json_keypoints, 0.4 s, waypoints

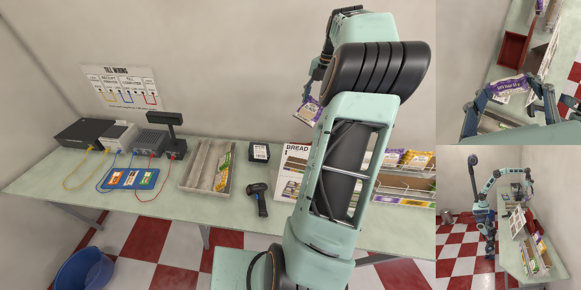R 619 -207 417, 13 -21 -97, -84 -54 1, 90. Base. Camera 1 145 726, 71 8 -70, 12 -99 0
{"arm": {"points": [603.3, -180.9, 533.0, 665.0, -176.9, 416.5, 572.9, -236.2, 417.2]}, "base": [0.0, 0.0, 0.000]}

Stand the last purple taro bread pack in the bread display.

{"arm": {"points": [603.2, -181.5, 533.2, 664.6, -177.5, 416.7, 573.0, -236.4, 417.3]}, "base": [1.4, -48.7, 0.002]}
